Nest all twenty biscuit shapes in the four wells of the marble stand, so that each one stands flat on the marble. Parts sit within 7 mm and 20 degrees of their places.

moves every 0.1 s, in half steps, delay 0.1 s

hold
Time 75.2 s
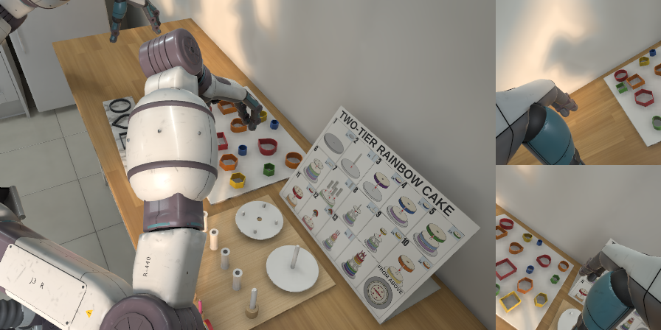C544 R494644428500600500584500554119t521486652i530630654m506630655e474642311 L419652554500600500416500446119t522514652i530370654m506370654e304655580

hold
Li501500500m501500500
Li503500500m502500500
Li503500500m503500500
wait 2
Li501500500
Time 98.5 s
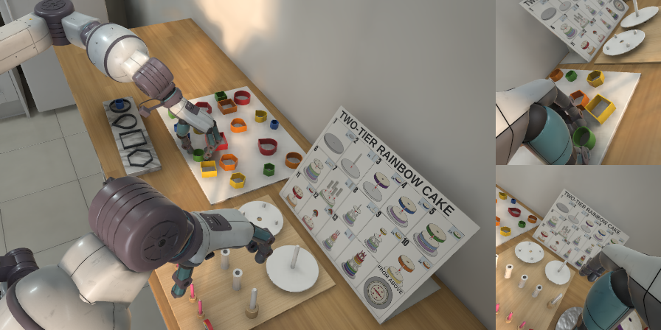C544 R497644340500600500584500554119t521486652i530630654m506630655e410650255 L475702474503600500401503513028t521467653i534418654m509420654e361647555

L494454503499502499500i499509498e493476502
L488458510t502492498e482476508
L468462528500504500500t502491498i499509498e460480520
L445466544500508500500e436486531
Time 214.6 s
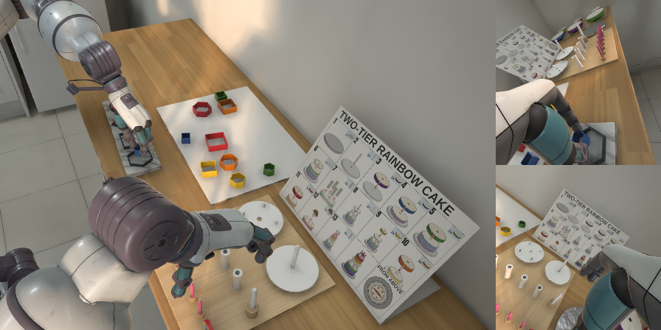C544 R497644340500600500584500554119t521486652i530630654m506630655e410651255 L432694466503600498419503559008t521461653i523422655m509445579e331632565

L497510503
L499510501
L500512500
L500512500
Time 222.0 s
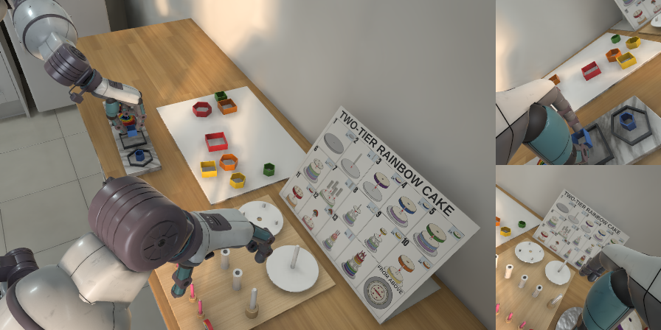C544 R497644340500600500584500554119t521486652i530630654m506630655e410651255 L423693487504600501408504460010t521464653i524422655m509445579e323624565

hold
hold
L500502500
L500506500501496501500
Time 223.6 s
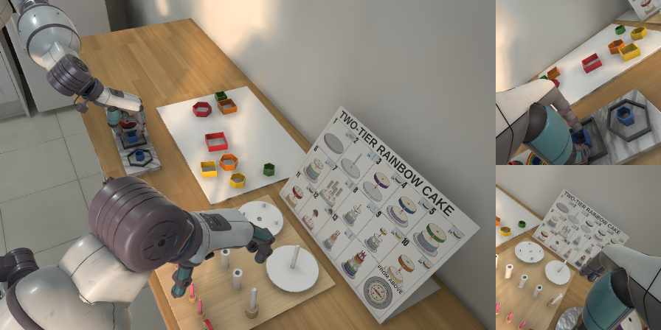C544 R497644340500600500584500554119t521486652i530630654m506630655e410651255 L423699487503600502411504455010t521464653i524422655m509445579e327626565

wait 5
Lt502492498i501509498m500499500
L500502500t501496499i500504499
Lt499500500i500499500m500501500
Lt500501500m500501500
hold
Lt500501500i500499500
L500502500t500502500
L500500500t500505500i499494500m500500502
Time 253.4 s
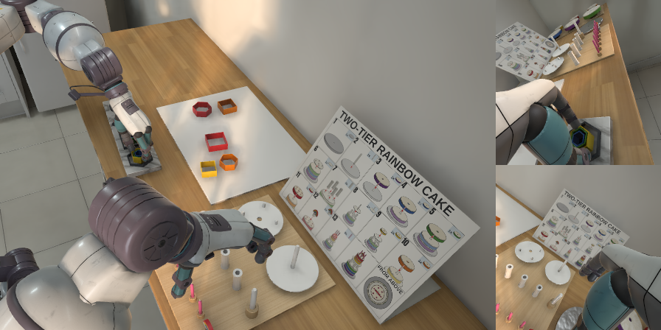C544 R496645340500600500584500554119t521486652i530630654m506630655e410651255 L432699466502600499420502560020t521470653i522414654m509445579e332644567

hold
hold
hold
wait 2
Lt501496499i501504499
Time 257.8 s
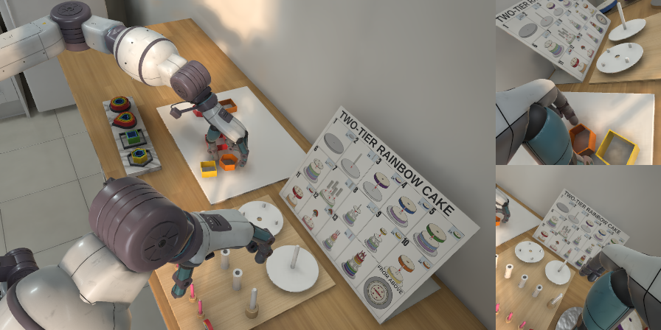C544 R497645340500600500584500554119t521486652i530630654m506630655e410651255 L497701466502600499406502533038t521482653i521402655m509445593e378644542

Lt500498500i500502500
Lt500495500i500505500
Lt500491500i501509500
Lt500490500i501505500
Lt500497500i501505500
Lt500502500i500502500
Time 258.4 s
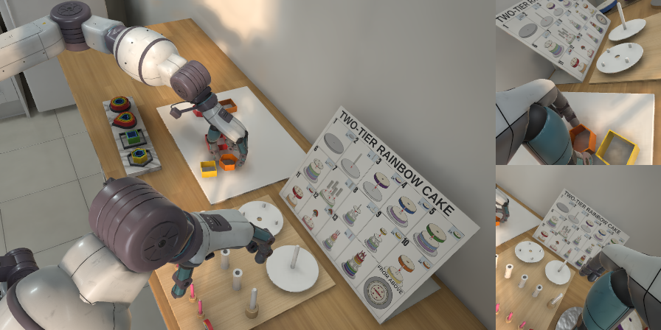C544 R497645340500600500584500554119t521486652i530630654m506630655e410651255 L497701466502600499406502533028t521475653i522409655m509445592e378644542

Lt500499500i500506499m500500499
Lt501494499i501508499m500501496
L500496500t501491499i501508499
L500480500m500500496
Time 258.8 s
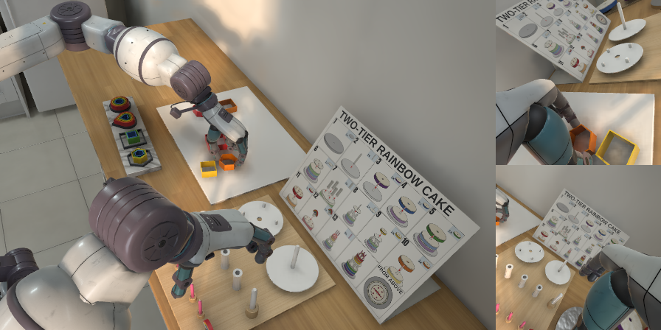C544 R497645340500600500584500554119t521486652i530630654m506630655e410651255 L497701466502600499406502533028t521476653i522411655m509445592e378644542

L499460501t501490499i501509499m500500496
L493454502500502500500m500500496e492472503
L482458499500506500500i501510498m500500496
L457462499500508500500
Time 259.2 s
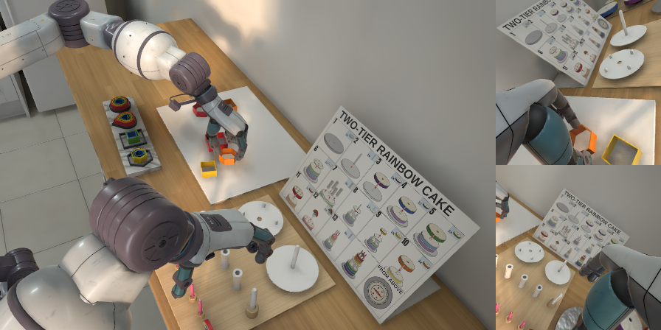C544 R497645340500600500584500554119t521486652i530630654m506630655e410651255 L496695466502600499406502534025t522474653i522412655m509446586e377640542

L428466501500510500500t500490498m500500496
L401478504500512500500e435492546
L384490501499516501500e421496552
L377498500499516501500t501491499m500499498e420498548
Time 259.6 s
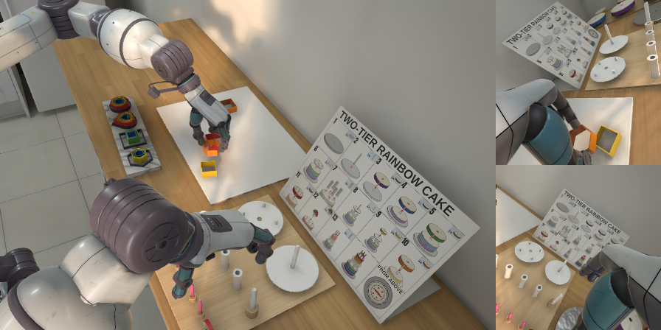C544 R497645340500600500584500554119t521486652i530630654m506630655e410651255 L482688466503600500409503541025t521474653i522412655m509446581e367637549

L377500500500516503500e414502548
L376504502499516504500e417510543
L378506502499516504500e415506538
L390512501499514504500e421508533
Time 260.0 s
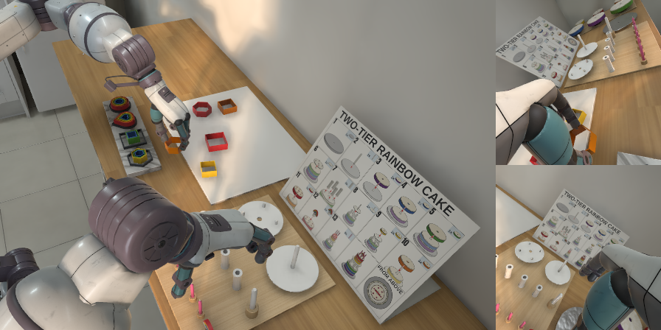C544 R497645340500600500584500554119t521486652i530630654m506630655e410651255 L455687466503600499414503551025t521474653i522412655m509445579e348638560

L407512501499512501500e430510525
L431516498499508501500
L457516499499506504500
L482510499
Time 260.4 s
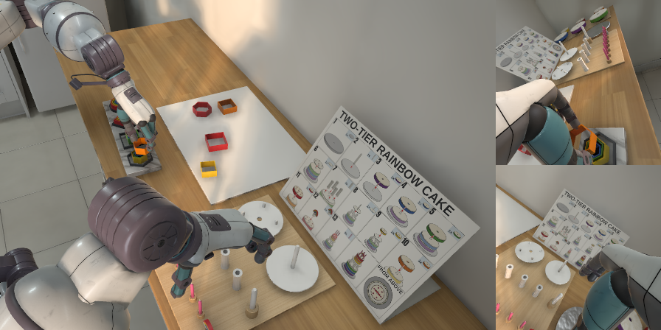C544 R496645340500600500584500554119t521486652i530630654m506630655e410650254 L434690467504600499419504558025t522474653i522412655m509445579e333640566

hold
hold
hold
hold
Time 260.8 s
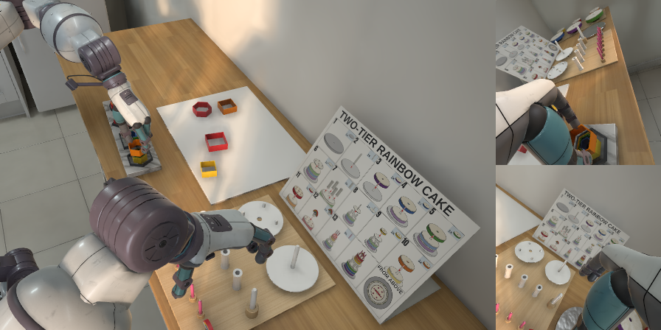C544 R497645340500600500584500554119t521486652i530630654m506630655e410650254 L432691466502600498420502560025t521474653i522412655m509445579e332641566

L500504500500498500500
L501510499500496500500
L501512499
L501512499
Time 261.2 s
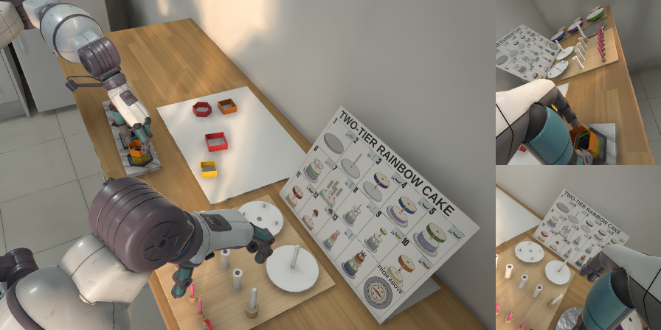C544 R497645340500600500584500554119t521486652i530630654m506630655e410650254 L432692466502600498419502558025t521474653i522412655m509445579e332641566

L500512500
L500512500
L500510500
L500510500
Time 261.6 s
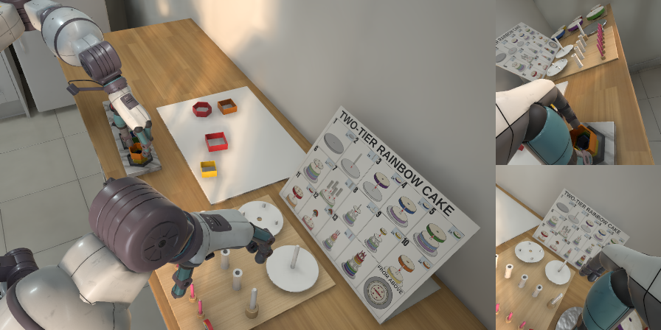C544 R497645340500600500584500554119t521486652i530630654m506630655e410650254 L432695466502600498419502558025t521474653i522412655m509445579e332643566

L500512500
L500512500
L500512500
L500512500
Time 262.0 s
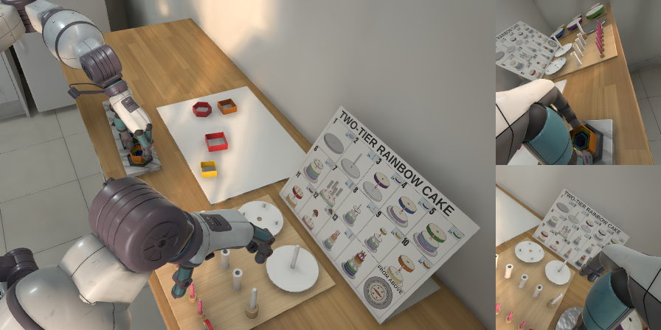C544 R497645340500600500584500554119t521486652i530630654m506630655e410650254 L432697466502600498419502558025t521474653i522412655m509445579e332644566

L500510500
L500510500e499498501
L500510500
L500498500
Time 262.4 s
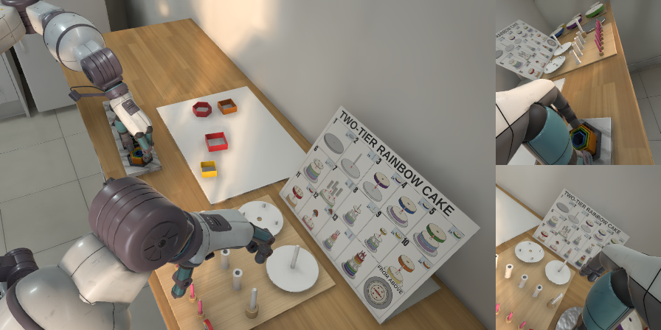C544 R497645340500600500584500554119t521486652i530630654m506630655e410651255 L432699466502600498419502558026t522475653i522412655m509445579e332645566

hold
hold
hold
L500500500
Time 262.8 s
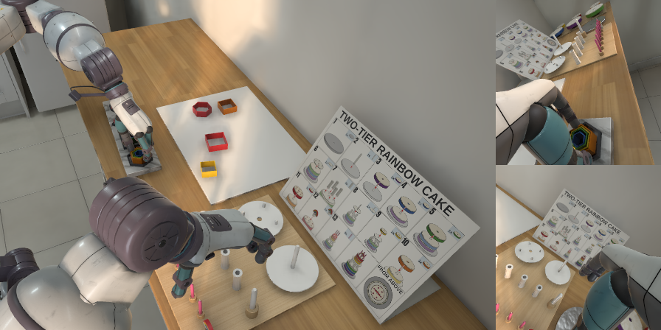C544 R497645340500600500584500554119t521486652i530630654m506630655e410651255 L432699466501600498419502558026t521475653i522412654m509445579e332644566

hold
Lt501494499i501505499
L500502500t500499500i500501500
Lt500501500i500499500
L500502500
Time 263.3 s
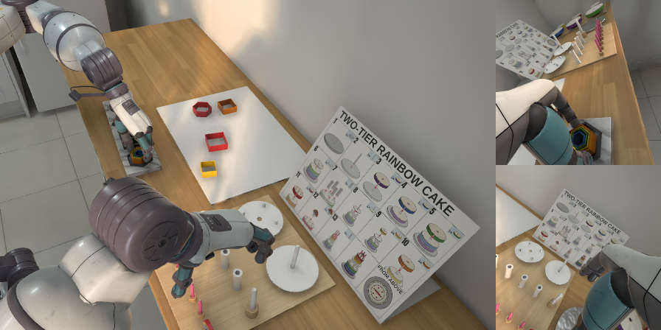C544 R497645340500600500584500554119t521486652i530630654m506630655e410651255 L432699466502600498419502558027t522475653i522411655m509445579e332644566

Lt500501500
Lt500501500i500499500
Lt500505500i499496500
Lt500506500i499492500m500501506
L500490500i500494500m500502509
L500474500t500501500i500497500m500501509
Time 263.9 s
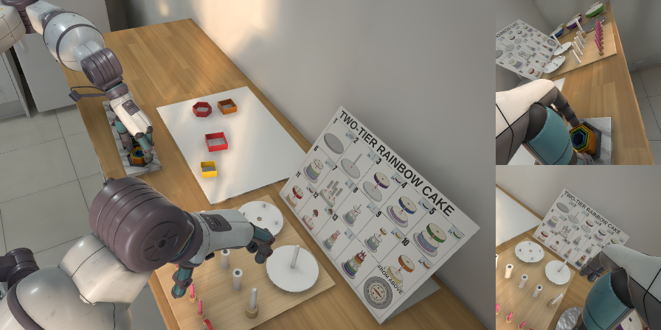C544 R497645340500600500584500554119t521486652i530630654m506630655e410651255 L432699466502600498419502558034t521480654i521406655m509445581e332645566

L503462500501496499500m500499507
L508458500501490499500m500499505
L525460496500480500500t500499500
L555464491500470500500
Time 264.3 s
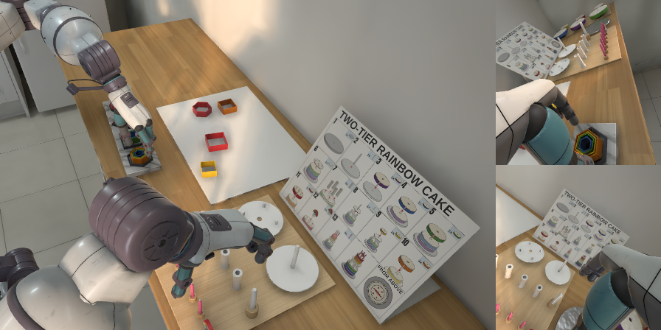C544 R497645340500600500584500554119t521486652i530630654m506630655e410651255 L433692466502600499417503555037t521482654i521403655m509446591e333641566

L583472484500462500500
L607486479500454500500
L619496477500450500500e610470444
L622504477501448499500
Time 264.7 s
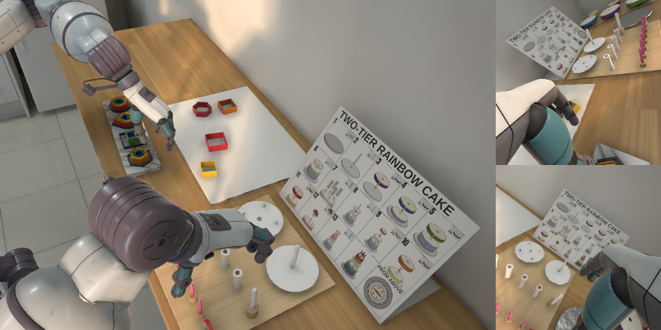C544 R497645340500600500584500554119t521486652i530630654m506630655e410651255 L449686464502600499405502530036t521481654i521403655m509446592e348636560

L614510480503450497500
L600520484503454497500
L580522487503464497500e573496445
L555524491503474497500
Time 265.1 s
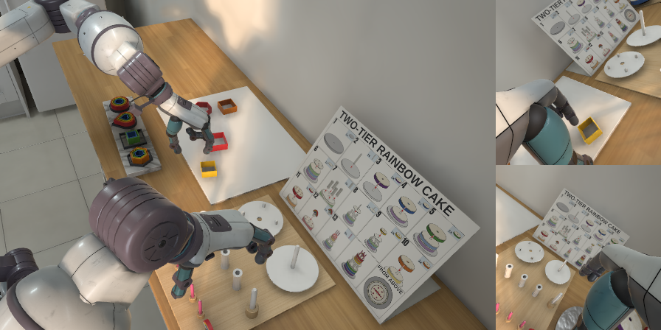C544 R497645340500600500584500554119t521486652i530630654m506630655e410650255 L474688459501600499400501493036t521481654i521403655m509446592e371633546

L530516495503484497500
L510510498
hold
L500500500
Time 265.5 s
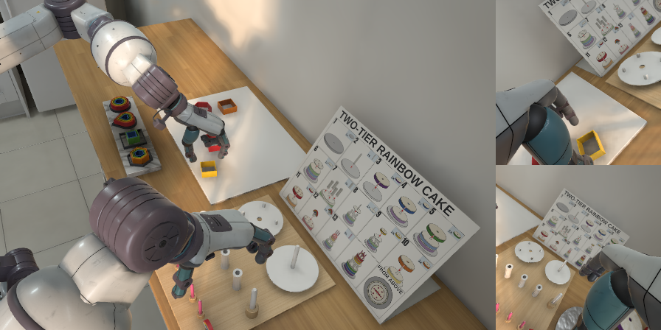C544 R497645340500600500584500554119t521486652i530630654m506630655e410650255 L482691458502600500402502480036t521481654i521403655m509446592e378633540

hold
L501506499
L501520499
L501530501
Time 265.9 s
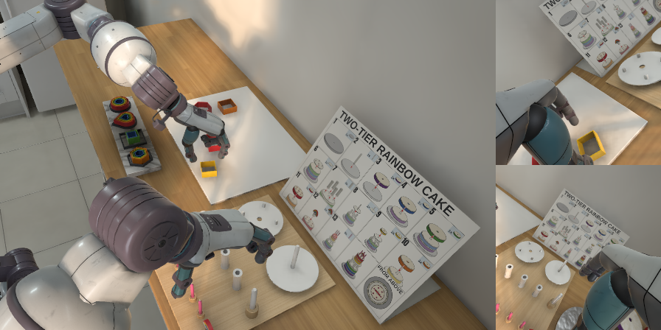C544 R497645340500600500584500554119t521486652i530630654m506630655e410650255 L482692458502600501402503480036t521481654i521403655m509446592e378633540

L501530501
L500528500
L499526499e501512501
L500520500e500504500
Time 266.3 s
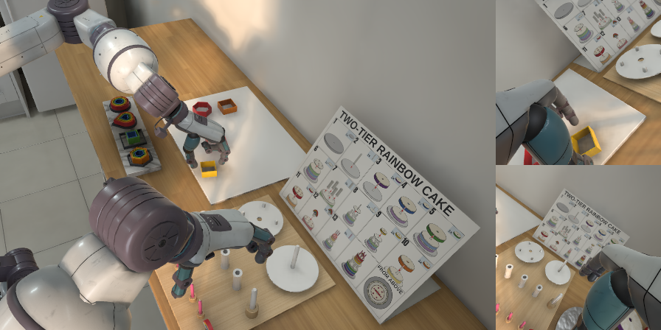C544 R497645340500600500584500554119t521486652i530630654m506630655e410650255 L482698458502600501402502480036t521481654i521403655m509446592e379637540

Re500498500 L500510500
hold
hold
hold
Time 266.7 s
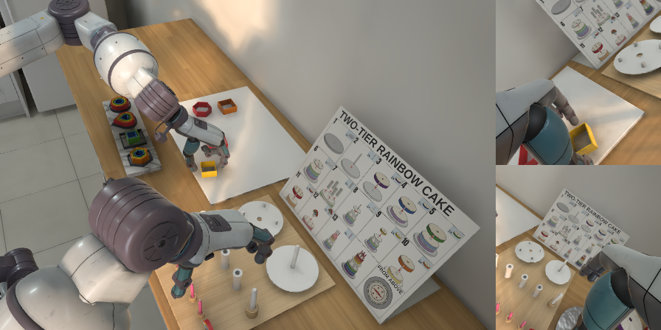C544 R496645340500600500584500554119t521486652i530630654m506630655e410651255 L482701458502600501402502480036t521481654i521403655m509446592e379639540

hold
Lt500499500i500501500
Lt500495500i500505500
Lt500492500i501508500
Lt500489500i501510500
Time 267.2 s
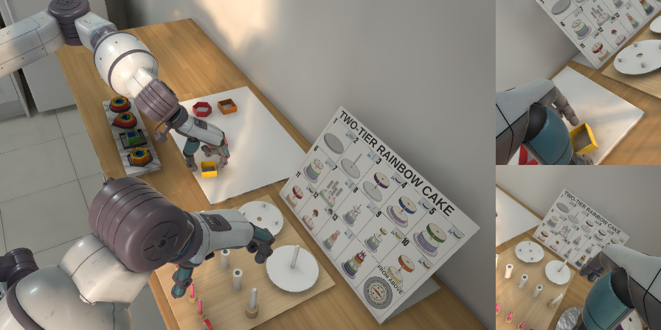C544 R497645340500600500584500554119t521486652i530630654m506630655e410650255 L482701458503600501402503480034t522480654i521404655m509446592e379638540

Lt500499500i500502500
Lt500496499i500505499m500500498
Lt500493498i501508498m500501496
Lt500490498i501510498
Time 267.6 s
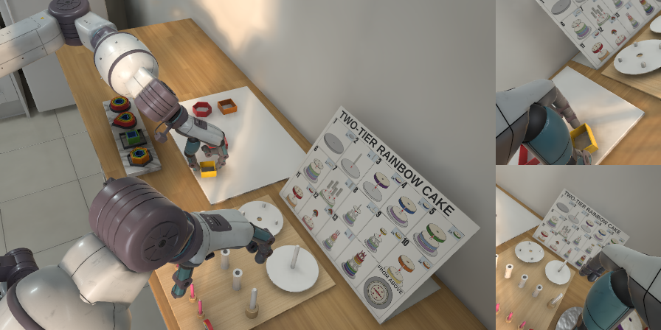C544 R497645340500600500584500554119t521486652i530630654m506630655e410650255 L482701458502600501402503480025t522473653i522411655m509446592e379638540

L500498500m500500496
L500482500t501492499i501508499m500500496
L500462500m500500496e494474500
L494454503500498500500m500500496
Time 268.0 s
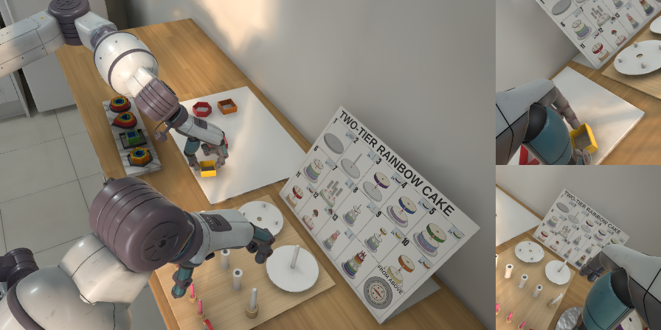C544 R497645340500600500584500554119t521486652i530630654m506630655e410650255 L482700458502600501402503480022t521472653i522413654m509446587e379638540

L486454506
L461464518500496500500m500500496
L436466533500492500500e449478537
Re500500500 L411478546499490501500e430480549
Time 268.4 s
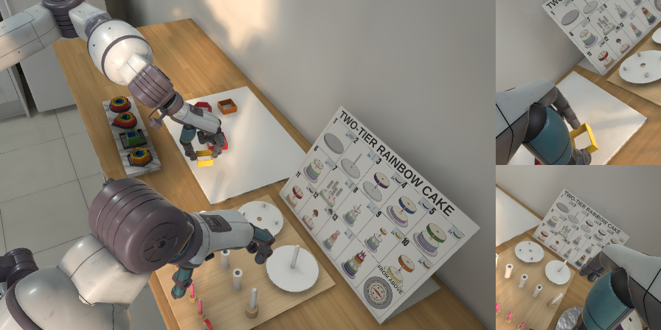C544 R497645340500600500584500554119t521486652i530630654m506630655e410650254 L478690460503600501402503479022t522472653i522413654m509446582e375632542

L394488552499490501500m500499498e416490555
L386498555499488501500e407496556
L386500555500488503500e401494553
Re501500501 L386504555500490503500e398498548
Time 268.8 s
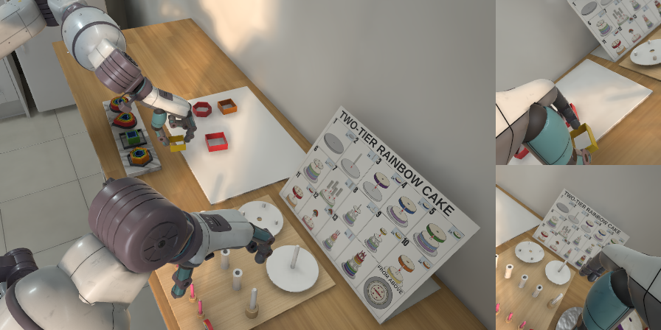C544 R497645340500600500584500554119t521486652i530630654m506630655e410650254 L457687470504600500404504471022t522472653i522413654m509445579e357630554

L390506553500490503500
L398508550500490503500
L408518543500490503500
L435516532e434508518
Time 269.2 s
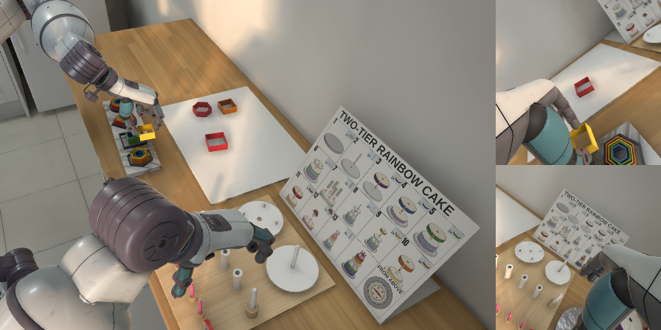C544 R497645340500600500584500554119t521486652i530630654m506630655e410650254 L436688481504600500407504465022t522472653i522413654m509445579e335632564

L460514520502496504500
L481508509
hold
L500500500500500500500
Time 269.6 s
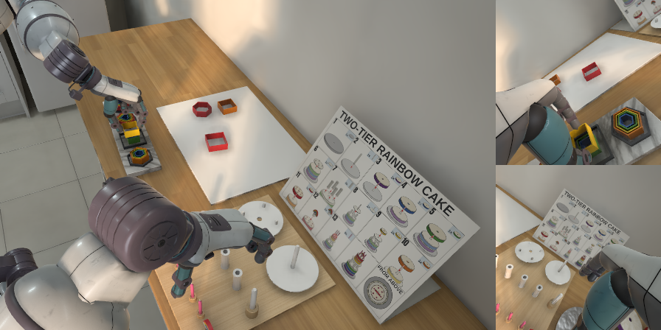C544 R496645340500600500584500554119t521486652i530630654m506630655e409649254 L423691487503600501408503460022t522472653i522413654m509445579e324633567

hold
hold
hold
L503504500500496500500
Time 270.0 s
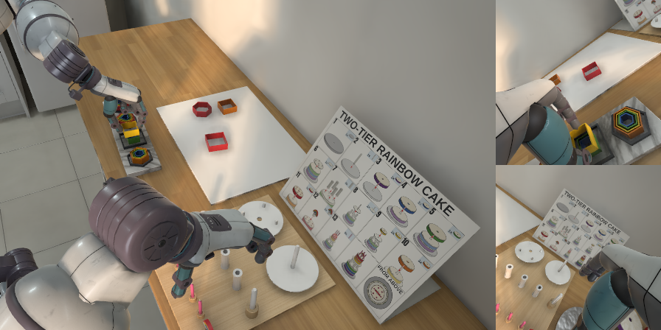C544 R497645340500600500584500554119t521486652i530630654m506630655e409649254 L422691487503600501408503460022t522472653i522413654m509445579e324633567

L504508501500494500500
L503510503
L501510501500498500500
L500512500
